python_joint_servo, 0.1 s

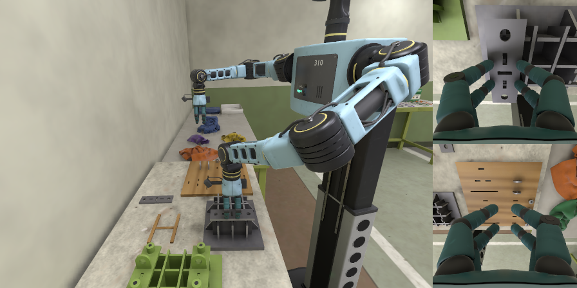R joints 65 85 -68 101 -93 87 -61, 424 -457 312, 0 0 -100, -23 -97 0, 18, tips 18 -17 131, 19 17 131, -19 17 131, -19 -17 131. L joints 64 21 -102 89 -116 70 -29, 408 41 103, 0 0 -100, -24 -97 0, 32, tips 19 24 130, 19 -24 131, -19 -24 131, -19 24 131. Torso joints 936. Base. Camera 587 637 583, -20 -92 -35, -97 23 -3
right.servo_j([1.129, 1.488, -1.184, 1.760, -1.620, 1.519, -1.069])
right.gripper.move(0.018)
right.move_thumb(0.018, -0.017, 0.131)
right.move_index(0.019, 0.017, 0.131)
right.move_middle(-0.019, 0.017, 0.131)
right.move_ring(-0.019, -0.017, 0.131)
left.servo_j([1.120, 0.364, -1.773, 1.553, -2.017, 1.225, -0.503])
left.gripper.move(0.032)
left.move_thumb(0.019, 0.024, 0.130)
left.move_index(0.019, -0.024, 0.131)
left.move_middle(-0.019, -0.024, 0.131)
left.move_ring(-0.019, 0.024, 0.131)
torso.move(0.936)
base.move(0.000, 0.000, 0.000)

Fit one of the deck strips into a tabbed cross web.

right.servo_j([1.128, 1.489, -1.185, 1.759, -1.619, 1.518, -1.071])
right.move_thumb(0.018, -0.018, 0.131)
right.move_index(0.019, 0.018, 0.131)
right.move_middle(-0.019, 0.018, 0.131)
left.servo_j([1.116, 0.365, -1.774, 1.550, -2.021, 1.220, -0.501])
left.gripper.move(0.017)
left.move_thumb(0.019, 0.001, 0.121)
left.move_index(0.019, 0.012, 0.113)
left.move_middle(-0.019, 0.012, 0.113)
left.move_ring(-0.019, -0.011, 0.113)
